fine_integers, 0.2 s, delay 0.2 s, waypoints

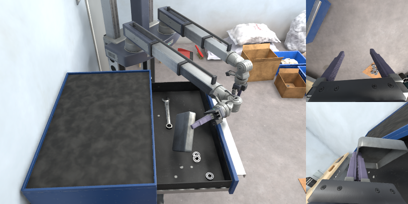R 821 -583 1016, -22 -98 3, -68 13 -72, 2. L 775 -56 771, 0 0 -100, 0 100 0, 80. Camera 1130 -1136 1720, -51 53 -68, 73 68 -1
82065,-58332,101598,4854,-17457,16500,236,77485,-5618,77069,-11,31415,18,8000

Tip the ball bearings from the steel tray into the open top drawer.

82272,-58105,102428,4901,-16992,16650,43,77465,-5617,77004,-10,31404,5,8000
